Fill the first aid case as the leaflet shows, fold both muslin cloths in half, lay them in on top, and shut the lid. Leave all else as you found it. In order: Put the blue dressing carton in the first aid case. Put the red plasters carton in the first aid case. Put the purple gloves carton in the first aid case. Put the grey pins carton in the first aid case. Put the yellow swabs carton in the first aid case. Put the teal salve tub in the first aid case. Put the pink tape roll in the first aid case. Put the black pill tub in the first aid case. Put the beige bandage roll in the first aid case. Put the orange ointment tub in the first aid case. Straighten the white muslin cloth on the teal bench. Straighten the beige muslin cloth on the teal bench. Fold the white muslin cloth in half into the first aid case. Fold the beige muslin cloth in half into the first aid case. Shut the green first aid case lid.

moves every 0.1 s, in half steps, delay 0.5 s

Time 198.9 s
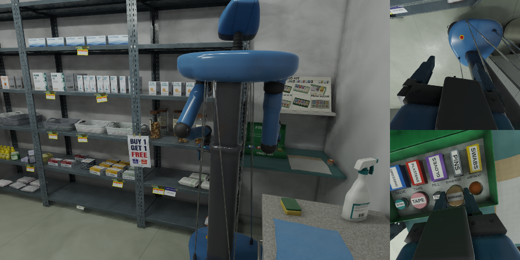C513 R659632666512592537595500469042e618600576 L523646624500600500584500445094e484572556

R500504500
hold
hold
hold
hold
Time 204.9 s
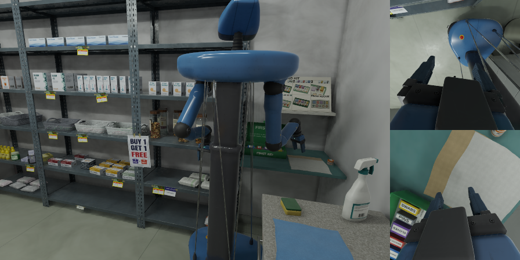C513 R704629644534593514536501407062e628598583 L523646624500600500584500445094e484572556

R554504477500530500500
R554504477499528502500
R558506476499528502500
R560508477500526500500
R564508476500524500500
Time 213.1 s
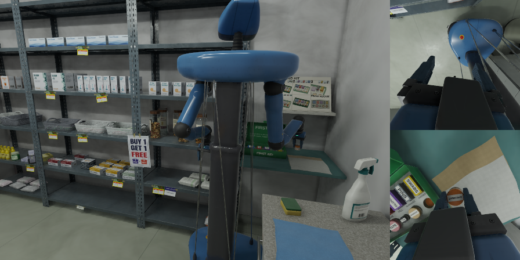C513 R700624651520594526580500440039e633597586 L523646624500600500584500445094e484572556

R433506525500478500500
R447516519499484502500
R463526513499488502500
R480528505
R492526500
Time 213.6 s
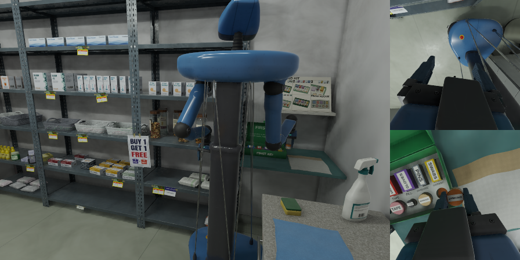C513 R686624658514594530592499460039e629598585 L523646624500600500584500445094e484572556

R498520499
R500516500
R500516500
R500516500
R500514500
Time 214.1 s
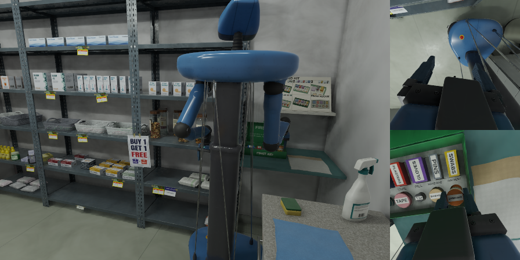C513 R673629662509595531596499473039e624599582 L523646624500600500584500445094e484572556

R500512500
hold
R500502500
hold
hold
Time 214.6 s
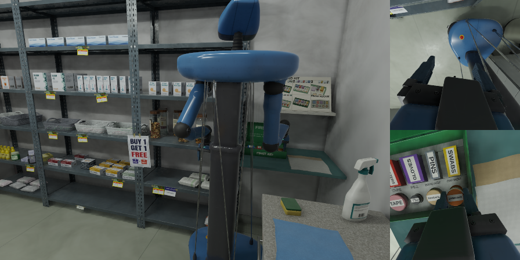C513 R673634662509595531596500473039e623599581 L523646624500600500584500445094e484572556

hold
R502500501
R504504501
R504506501
R502508501
R500508500
R498510499
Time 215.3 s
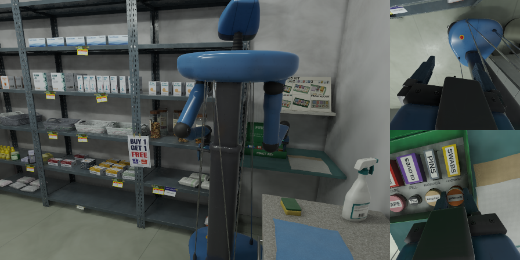C513 R673636662509595531596500473039e623599581 L523646624500600500584500445094e484572556

R500510500
R500510500
R500510500
R500512500
R501512498
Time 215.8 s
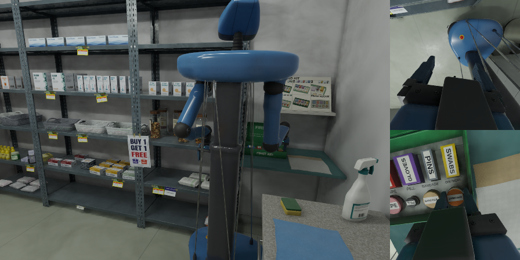C513 R674638663509595531596500473039e623599581 L523646624500600500584500445094e484572556

hold
hold
R500502500
hold
R500502500500500500505
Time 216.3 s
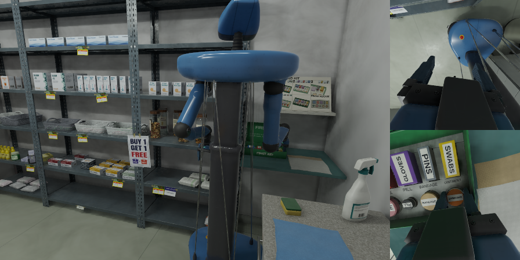C513 R674641663509595531596500473039e623599580 L523646624500600500584500445094e484572556

R498502499
R498504501
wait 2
R498502501
R498500501
R498492501
R498482499
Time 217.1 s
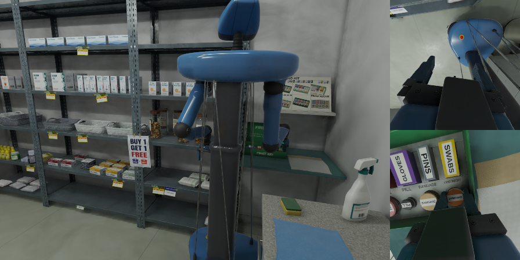C513 R674641662509594532596500473039e623599580 L523646624500600500584500445094e484572556

R500474500
R500474500
R500482500
hold
hold
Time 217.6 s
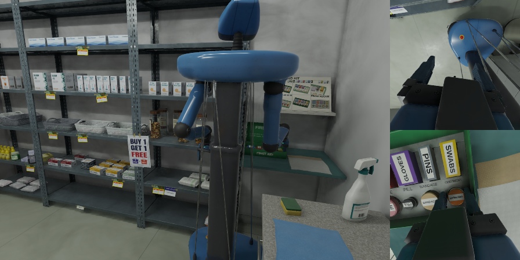C513 R674640663509594531596500473044e623599580 L523646624500600500584500445094e484572556

R499488502500498500500
R499474502502496499500
R497462505502494499500
R492458508502490501510
R490456514504484501500
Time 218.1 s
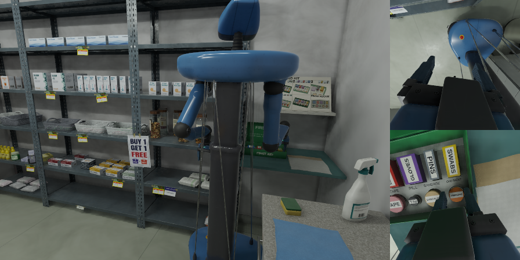C513 R674636663509594531596500473044e623599581 L523646624500600500584500445094e484572556

R487458517506478502520
R487460519506476500500
R486462521504476499517
R484462522504474501500
R484462522506474502510
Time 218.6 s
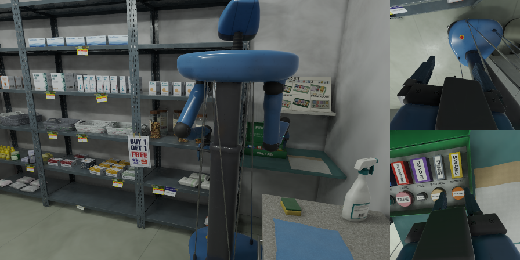C513 R672627664507594534598500479044e624599582 L523646624500600500584500445094e484572556

R484462521506474500500
R484464521504476499507
R487468519504478501500
R488472515504480501503
R491478512504484501500
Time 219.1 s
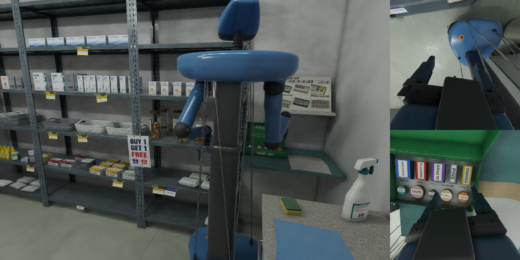C513 R668616670499592539600500503081e627598587 L523646624500600500584500445094e484572556

R494484509502490501500
R497492503
hold
hold
B500500497
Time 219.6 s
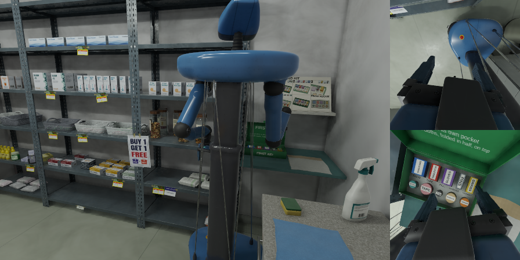C513 R665608674491590542597500522094e631596593 L523646624500600500584500445094e484572556

B499499490
B499499486
B499500491
B500500497
B500500498
B500500496
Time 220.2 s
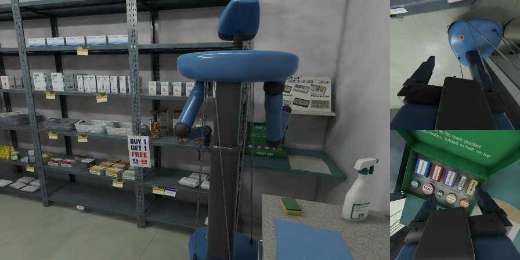C513 R664606675489590542596500526094e632595594 L523646624500600500583500445094e484572556

B500500495
B500499494
B499499492
B499499491
B499500490
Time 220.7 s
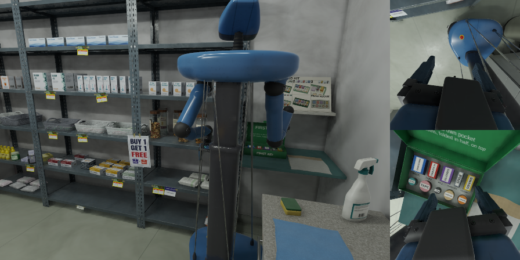C513 R667606671490590543597500524094e633595592 L525646625500600500582500443094e484572558

B499500489
B499499487
B499499486
B499499485
B499499485
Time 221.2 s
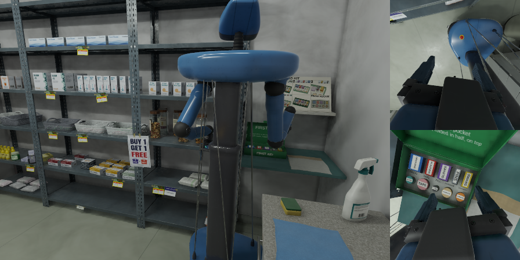C513 R670606669491590543598500521094e633595589 L526646625500600500581500441094e483572560

B499499484
B499499484
B499499483
B499499483
B499499482
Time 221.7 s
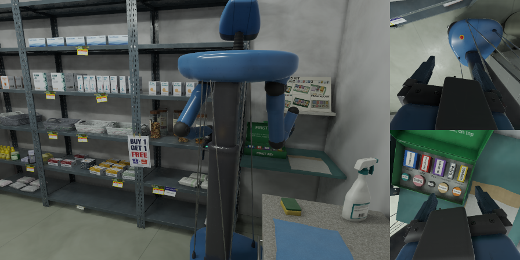C513 R675606662493590543599500516094e634595585 L529646626500600500577500436094e483572563

B499499483
B499499483
B499499483
B499499483
B498499484
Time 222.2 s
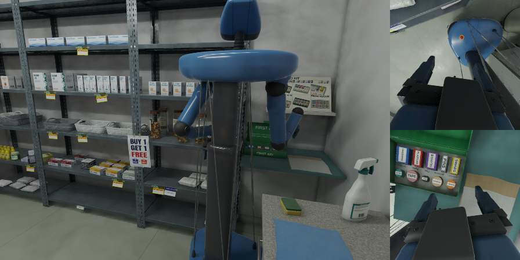C513 R680606654496590543600500510094e635595579 L533646627500600500573500432094e483572567

B498499484
B499499485
B500499486
B499499487
B499500488
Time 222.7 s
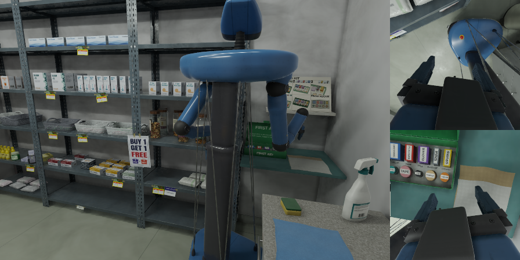C513 R686606645499590544600500503094e636595573 L537646628500600500568500427094e483572571

B499500490
B500499491
B499499492
B499500493
B500500495
